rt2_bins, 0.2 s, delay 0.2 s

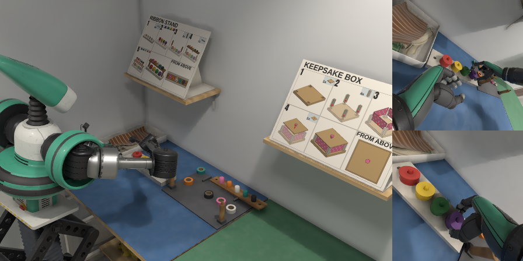R 568 -69 53, -1 3 -100, 99 13 -1, 40, tips 15 18 124, 24 73 125, 6 74 126, -10 43 56, -22 41 51. L 460 106 90, -6 -97 -24, -96 -1 26, 22, tips 15 -28 124, 21 -66 126, 4 -66 125, -13 -66 122, -27 -68 109. Base. Camera -641 -1279 1165, 68 56 -47, 64 -77 1

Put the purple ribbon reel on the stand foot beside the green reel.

0 128 128 128 128 128 128 188 128 128 128 128 128 128 128 128 128 128 128 128 128 128 128 128 128 128 128 128 128 196 128 128 128 128 128 128 128 128 128 128 128 128 128 128 128 128 128 128
